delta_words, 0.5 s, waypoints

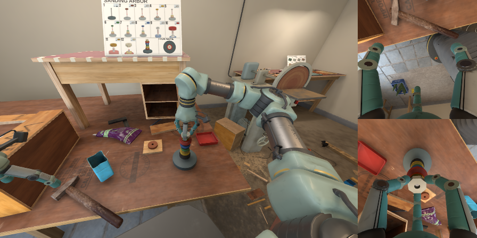R 32 356 418, 0 100 0, -93 0 -36, 35, tips 0 -26 146, 22 13 146, -22 13 146. L -401 315 136, 0 100 0, 91 0 42, 142, tips 0 82 147, 71 -41 147, -71 -41 147. Base. Head -25 33. Camera 1301, 0 55 84, 100 0 0

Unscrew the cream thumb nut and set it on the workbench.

R up 1 ccw 73 close 15t500510497i486492494m514493495 L right 0 B500500500
